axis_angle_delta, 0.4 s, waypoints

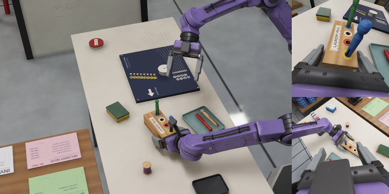R 638 -99 254, 38 63 -68, 85 -53 0, 94. L 718 -48 23, 21 -86 -47, -97 -24 0, 94. Camera 1052 1224 1345, -15 -74 -65, -97 24 -5

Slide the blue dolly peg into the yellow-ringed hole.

right position: 0.0 0.0 0.0; gripper: 9.4
left position: -1.1 4.4 3.8
